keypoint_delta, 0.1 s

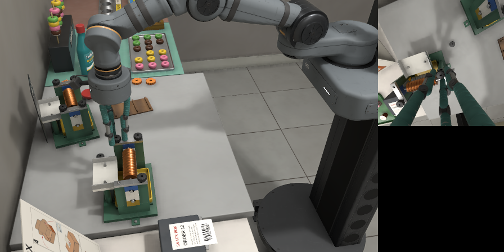R -198 678 776, -3 100 -1, -56 -1 83, 28. Base. Camera 821, 0 64 77, 100 0 0

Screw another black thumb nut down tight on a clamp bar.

R500500501516501516484500480 B500500500
